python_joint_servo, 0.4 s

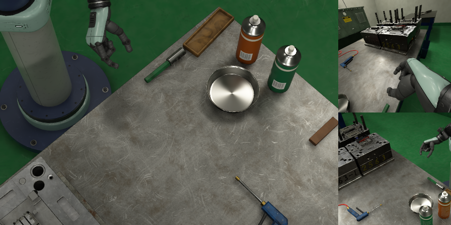R joints -137 46 -81 131 1 8 121, 294 368 176, 34 60 -72, 85 -52 -2, 27, tips 15 17 124, 15 76 125, 6 43 74, -10 40 66, -22 40 59. Camera 1068 524 1452, -43 -2 -90, -4 100 0
arm.servo_j([-2.395, 0.810, -1.412, 2.284, 0.015, 0.131, 2.103])
arm.gripper.move(0.027)
arm.move_thumb(0.015, 0.017, 0.124)
arm.move_index(0.015, 0.076, 0.125)
arm.move_middle(0.006, 0.043, 0.074)
arm.move_ring(-0.010, 0.040, 0.066)
arm.move_little(-0.022, 0.040, 0.059)

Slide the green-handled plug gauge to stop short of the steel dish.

arm.servo_j([-2.221, 0.686, -1.258, 2.401, -0.130, -0.309, 1.967])
arm.move_middle(0.006, 0.043, 0.073)
arm.move_little(-0.021, 0.040, 0.059)
